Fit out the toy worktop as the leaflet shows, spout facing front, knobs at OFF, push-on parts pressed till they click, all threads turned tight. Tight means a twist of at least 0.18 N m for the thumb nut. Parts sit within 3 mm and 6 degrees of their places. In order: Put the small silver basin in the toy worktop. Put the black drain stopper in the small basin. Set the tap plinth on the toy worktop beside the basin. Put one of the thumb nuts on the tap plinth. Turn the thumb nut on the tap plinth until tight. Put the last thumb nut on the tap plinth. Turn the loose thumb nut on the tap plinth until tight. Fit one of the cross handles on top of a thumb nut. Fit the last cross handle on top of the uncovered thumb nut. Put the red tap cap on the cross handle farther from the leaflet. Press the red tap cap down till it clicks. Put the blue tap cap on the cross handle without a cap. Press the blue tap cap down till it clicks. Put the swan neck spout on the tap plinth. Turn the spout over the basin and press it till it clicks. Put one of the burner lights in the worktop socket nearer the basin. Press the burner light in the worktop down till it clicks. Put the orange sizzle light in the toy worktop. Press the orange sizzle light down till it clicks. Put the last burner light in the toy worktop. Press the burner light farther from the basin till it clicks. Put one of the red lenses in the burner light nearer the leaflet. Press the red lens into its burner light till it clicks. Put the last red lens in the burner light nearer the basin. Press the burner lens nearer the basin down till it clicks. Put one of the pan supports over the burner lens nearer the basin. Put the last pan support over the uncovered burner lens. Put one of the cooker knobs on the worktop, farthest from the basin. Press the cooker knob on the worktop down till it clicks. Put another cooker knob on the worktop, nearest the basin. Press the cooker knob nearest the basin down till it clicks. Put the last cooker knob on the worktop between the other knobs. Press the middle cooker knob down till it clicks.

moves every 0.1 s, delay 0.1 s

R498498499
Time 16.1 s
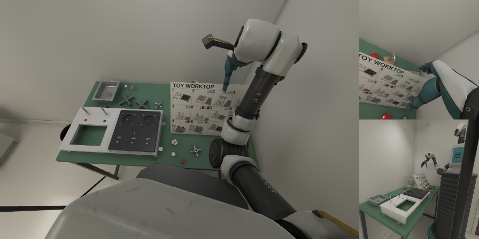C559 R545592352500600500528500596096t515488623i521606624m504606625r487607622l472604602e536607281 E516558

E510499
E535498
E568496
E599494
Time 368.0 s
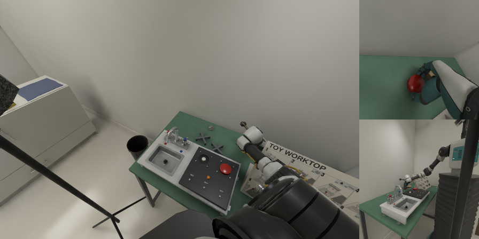C544 R617687373500600500596500530050t515515624i524579625m506579625r490540563l479540557e582612288 E470544

R498488499500499500500l500500498
R493474497500495500500r500500497l500500498
R485462495500490500500t501521496l500500498
R470461490500486500500r500501497l500501498
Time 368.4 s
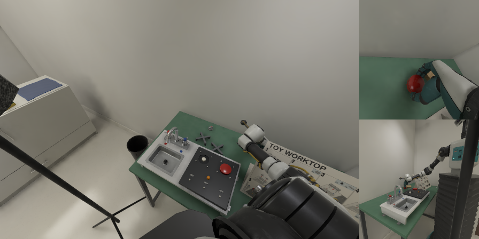C544 R615679372500600500594500535049t515515625i524579625m506579625r490540560l479540554e590607284 E470544

R456468485499484500500
R447478482499483500500r500501498l500501498
R445482482499482501500
R445485483500482501500r500501498l500501498
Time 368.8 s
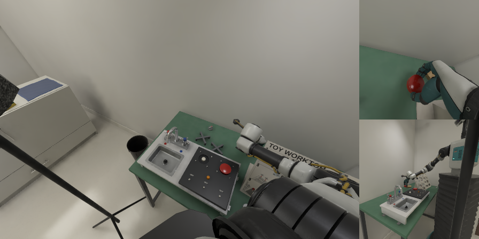C544 R597670367501600500584499555049t515515624i524579626m506579625r490541557l478541552e601597279 E470544

R446485483500483501500
R446485483500483500500
R446485483499483500500r499501499
R446485483499483500500
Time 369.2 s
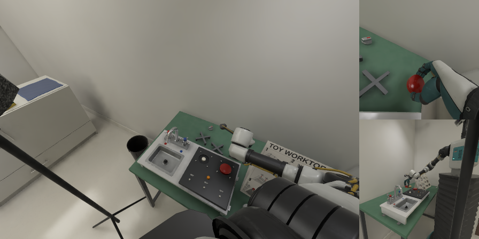C544 R577664360501600500569499572049t515515624i524579626m506579625r490542556l478542551e602597275 E470544

R445485483500483501500
R446485483500483501500
R446486484500483500500
R445486484500483500500
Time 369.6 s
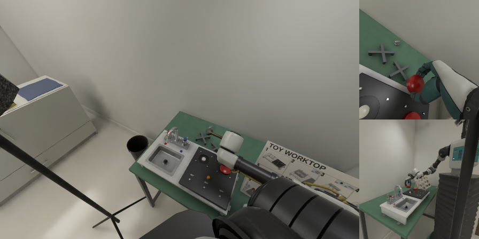C544 R557659354500600500551500586049t515515624i524579626m506579625r490543556l478542551e593612267 E470544

R446487484500483500500
R447493484500483500500
R449502485500483500500
R463512489500486500500
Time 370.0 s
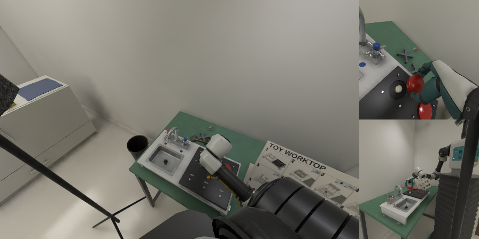C544 R537656348500600500530500595049t515515624i524579626m506579625r490543556l478542551e569629257 E470544

R481518494500491500500
R495515498500495500500
hold
R500501500
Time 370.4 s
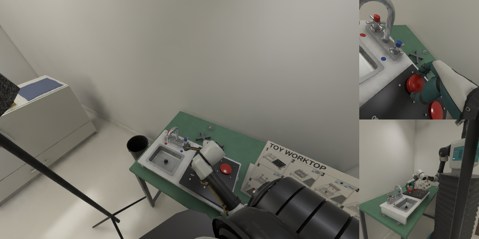C544 R532662347500600500521500598049t515515624i524579626m506579625r490543556l478542551e564631253 E470544

hold
hold
hold
hold
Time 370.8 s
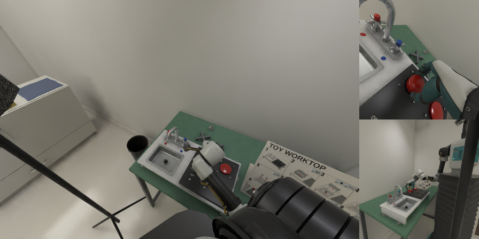C544 R532662346500600500522500598049t515515624i524579626m506579625r490543556l478542551e564631253 E470544

hold
R499499501
hold
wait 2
R498503499501500496500
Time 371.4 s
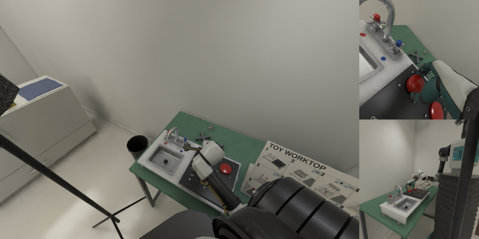C544 R532662347500600500522500598049t515515624i524579626m506579625r490543556l478542551e564631253 E470544

R498507499502500493500
R497509499502500492500
R497507499
R497504499501500497500
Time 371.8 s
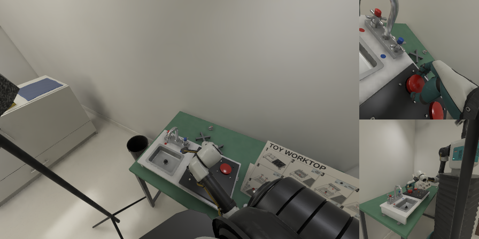C544 R532665347508600502521496598049t515515624i524579626m506579625r489543556l478542551e557634250 E470544

R497502499500500499500
R498501500500500502500
R499501500499500505500
R501501501498500507500
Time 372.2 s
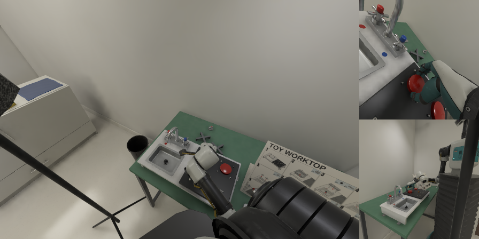C544 R532666346507600502521496598049t515515624i524579626m506579625r489543556l478542551e557634250 E470544

R502501501498500507500
R502501500498500505500t503521496r500501500
R500500500
hold
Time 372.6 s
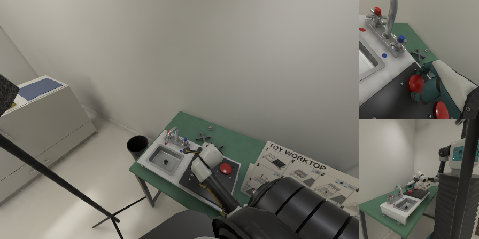C544 R532667347500600500522500598049t516515624i524579626m506579625r490543556l478542551e563632252 E470544

hold
Rt501511499i499494500m500495499
R499498500t499500500i500499500m500499500
Rt500498500i500502500m500502500
Rt500496500i500504500m500504500
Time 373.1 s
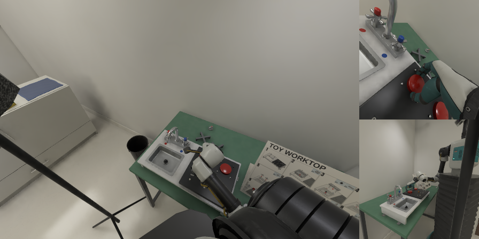C544 R532667347499600500522500598052t516513625i524580626m506580626r490543556l478542551e563632252 E470544

Rt500493500i500508500m500508500r500499502l500499501
Rr500500504l501498505
Rt499496500i500503500m500504500r500499504l500499503
Rr500497504l501498505
